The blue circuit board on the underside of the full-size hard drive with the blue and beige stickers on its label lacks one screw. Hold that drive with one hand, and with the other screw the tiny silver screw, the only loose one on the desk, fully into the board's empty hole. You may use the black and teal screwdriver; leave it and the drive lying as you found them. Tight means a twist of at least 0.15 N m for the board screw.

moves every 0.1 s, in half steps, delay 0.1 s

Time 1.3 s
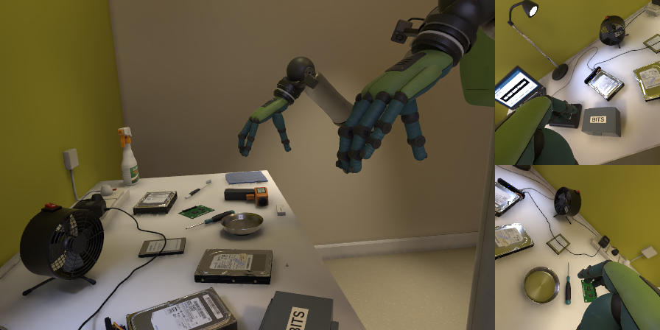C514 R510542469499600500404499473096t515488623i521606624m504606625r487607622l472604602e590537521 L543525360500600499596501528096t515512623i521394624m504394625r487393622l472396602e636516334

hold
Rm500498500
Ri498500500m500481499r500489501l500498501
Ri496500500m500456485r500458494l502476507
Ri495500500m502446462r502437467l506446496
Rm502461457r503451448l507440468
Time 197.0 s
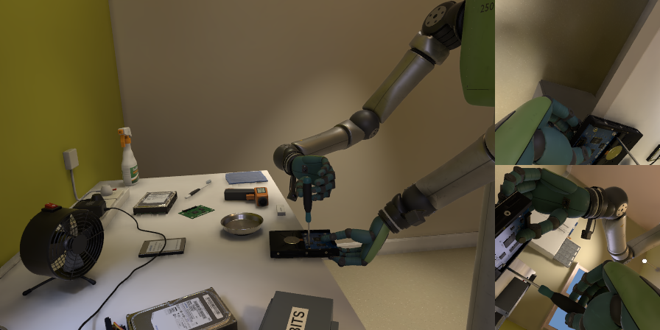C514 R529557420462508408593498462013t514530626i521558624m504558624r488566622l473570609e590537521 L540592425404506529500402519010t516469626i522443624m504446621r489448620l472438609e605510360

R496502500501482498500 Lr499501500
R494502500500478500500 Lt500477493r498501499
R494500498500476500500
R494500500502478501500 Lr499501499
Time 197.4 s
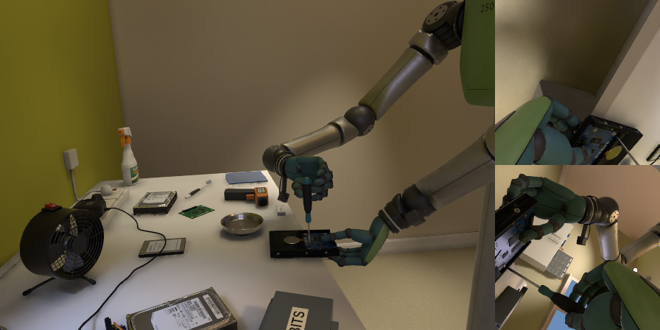C514 R529558420476508403597498476013t514530626i521558624m504558624r488566622l473570609e585533516 L540592425404506529500402519010t516469626i522443624m504446621r488448620l472438609e605510360

R494500498502480501500
R496500500500484500500
R498500499500490500500 Lr501501500
Lr502501500
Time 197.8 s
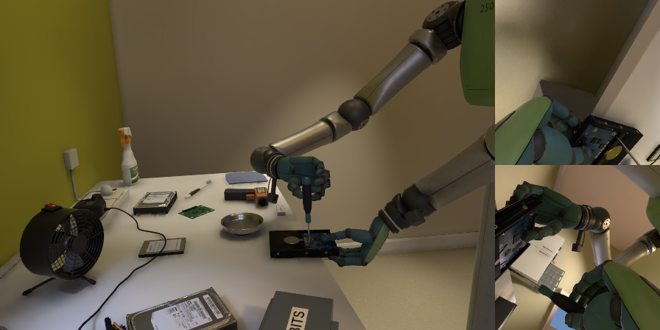C514 R529558420490508401599498489013t514530626i521558624m504558624r488566622l473570609e578528508 L540592425404506529500402519010t516469626i522443624m504446621r487448620l472438609e605510360

hold
Lr502501500
Lr501501500
Lr499501500
hold
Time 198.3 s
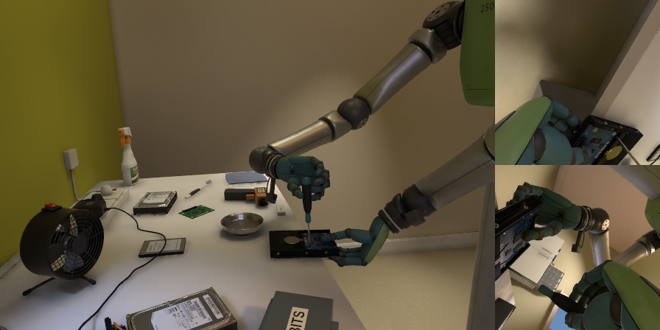C514 R529558420490508401600498490013t514530626i521558624m504558624r488566622l473570609e577527507 L540592425404506529500402519010t516469626i522443624m504446621r489447620l472438609e605510360

Lr498502499
R498504499 Lr499502498
R498506499
R500506500500504500500 Lt499477493r500501498
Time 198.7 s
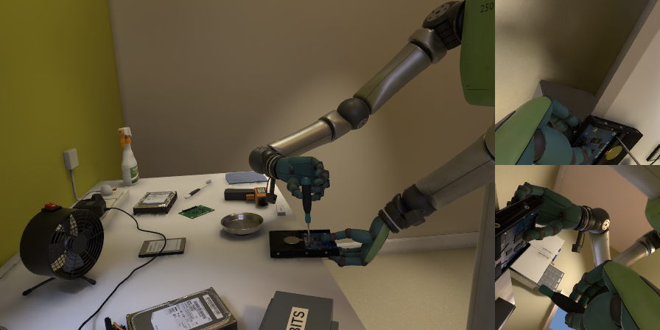C514 R528558420490508401600498490013t514530626i521558624m504558624r488566622l473570609e577527506 L540592425404506529500402519010t516469626i522443624m504446621r487448620l472438609e605510360

R502504501500512500500 Lr501501499
R506506500501526498500 Lr502500500
R508506501501536498500 Lr502501501
R510506502500540500500 Lr502501501
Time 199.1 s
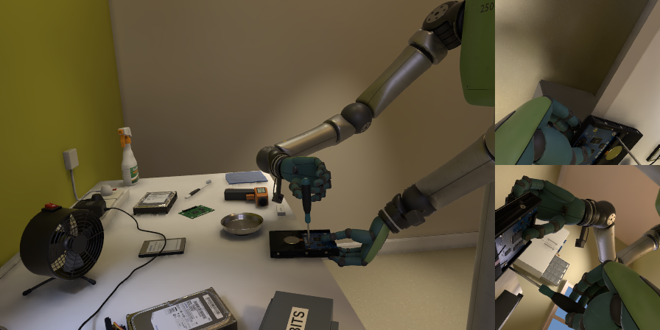C514 R529558420477508403597498477013t513530626i521558624m504558624r488566622l473570609e581531512 L540592425404506529500402519010t516469626i522443624m504446621r488447619l472438609e605510360

R511506500500542500500e570546551 Lr500502501
R511504500500542500500e569540542
R509504499500544500500e567534537 Lr498502500
R508504497500544500500e564530529 Lr498501499
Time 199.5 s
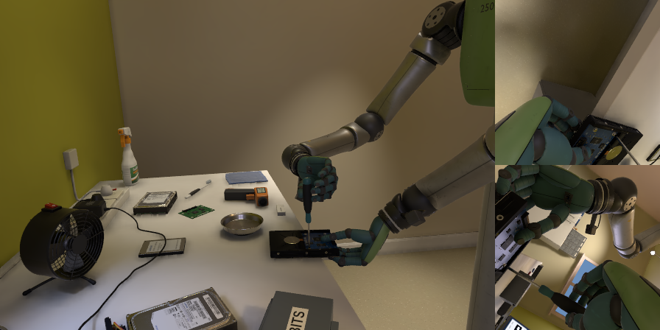C514 R529558420449508415586498448013t513530626i521558624m504558624r488566622l473570609e595540523 L540592425404506529500402519010t516469626i522443624m504446621r489448621l472438609e605510360

R509504495500544500500e559526520 Lr498500498
R509504495502544501500e555522514 Lr499498499
R509504495502542501500 Lr501498499
R509504495500542500500 Li500508497r502499499
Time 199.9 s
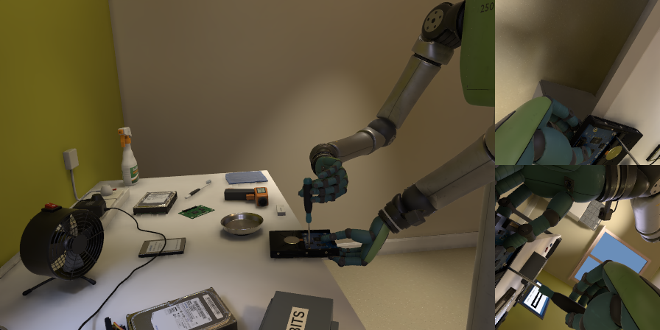C514 R530558420424509436564499424013t513530626i521558624m504558624r488566622l473570609e607545528 L540592425404506529500402519010t516469626i522443624m504446621r486447620l472438609e605510360

R510502491500542500500 Lr501501500
R508498486500530500500e438458539
R503500497499520502500e399428549
R498504510499518502500e428446531
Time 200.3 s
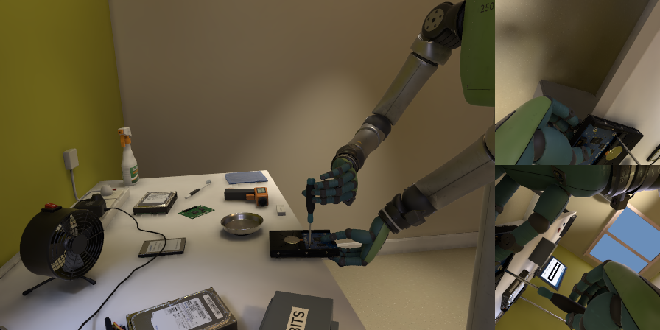C514 R531557418410508457543498410013t513530626i521558624m504558624r488566622l473570609e605543533 L540592425404506529500402518010t516469626i523443624m504446621r488447620l472438609e605510360

R502502505500516500500 Lt500477493
R503502499501514498500
R501502498500516500500 Li498508497
R503502493500526500500
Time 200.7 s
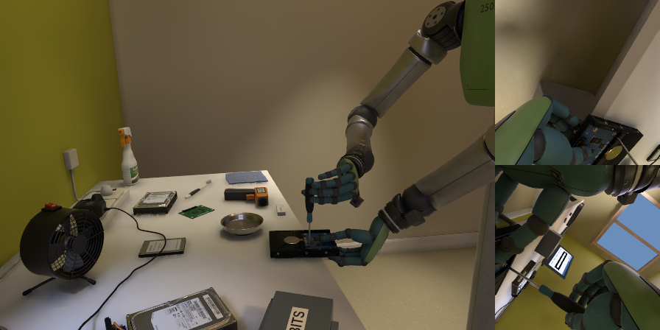C514 R531558419406508468532498405013t514530626i521558624m504558624r488566622l473570609e594535536 L540592425404506529500402518010t516469626i523443624m504446621r488447620l472438609e605510360

R504502491500536500500
R504502491500540500500
R504504491500538500500
R502504494500528500500
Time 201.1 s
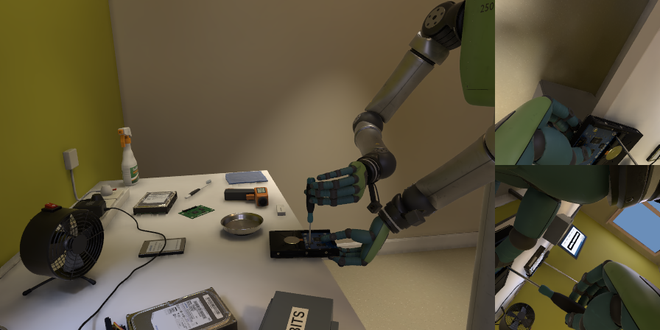C514 R532558419401508494506498400013t514530626i521558624m504558624r488566622l473570609e596539528 L540592425404506529500402519010t516469626i522443624m504446621r488447620l472438609e605510360

R501502498500518500500
hold
hold
hold
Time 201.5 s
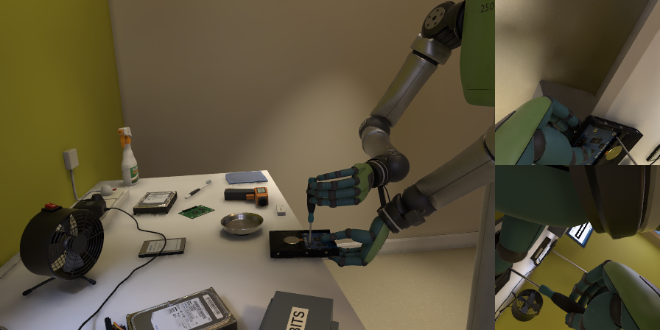C514 R532558419401508506494498400013t514530626i521558624m504558624r488566622l473570609e599543522 L540592425404506529500402519010t516469626i522443624m504446621r488447620l472438609e605510360

R500500500501494498500
R499498502501488498500
R497498503500486500500e484484523
R497498503500484500500
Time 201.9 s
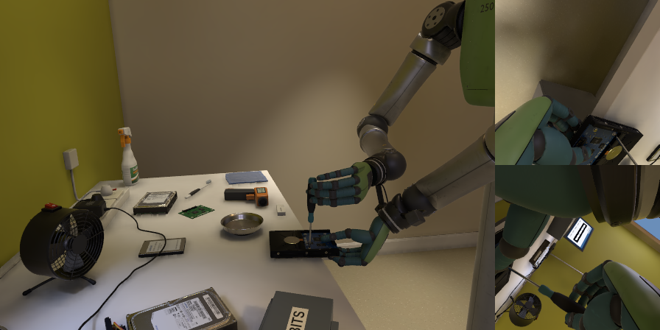C514 R532558419400509500500498400013t514530626i521558625m504558624r488566622l473570609e599542524 L540592425404506529500402519010t516469626i522443624m504446621r488447620l472438609e605510360

R498498506500474500500
R497498507500464500500
R494498508500460500500
R495498507498460499500
